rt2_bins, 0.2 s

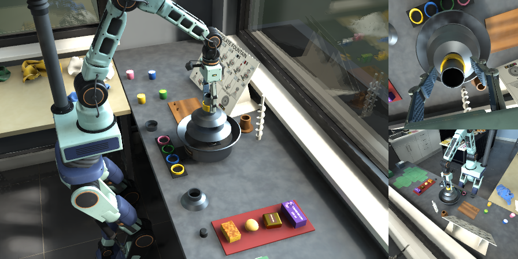R 480 -33 1001, -1 -1 -100, 7 100 -1, 80. Base. Camera -76 -1336 1971, 28 74 -62, 94 -35 0

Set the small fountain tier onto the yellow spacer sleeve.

0 126 128 143 128 128 128 107 128 128 128
